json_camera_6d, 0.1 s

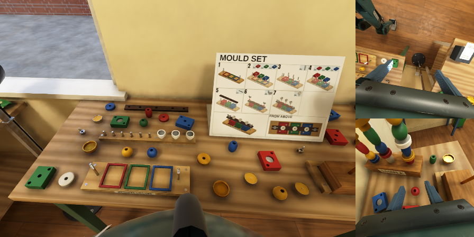R 657 23 531, 68 52 52, 2 69 -72, 51. L -556 68 205, 0 71 70, -100 -4 4, 110. Base. Camera 501, 0 -72 -70
{"right": {"position": [0.657, 0.023, 0.531], "rotation": [0.731, -0.505, -0.459, 0.024, 0.691, -0.722], "gripper": 0.051}, "left": {"position": [-0.556, 0.068, 0.205], "rotation": [-0.053, 0.699, -0.713, -0.999, -0.038, 0.037], "gripper": 0.110}, "base": [0.000, 0.000, 0.000]}

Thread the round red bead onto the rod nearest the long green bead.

{"right": {"position": [0.663, 0.044, 0.563], "rotation": [0.723, -0.457, -0.518, -0.081, 0.689, -0.720], "gripper": 0.051}, "left": {"position": [-0.556, 0.068, 0.205], "rotation": [-0.053, 0.699, -0.713, -0.999, -0.038, 0.037], "gripper": 0.110}, "base": [0.000, 0.000, 0.000]}
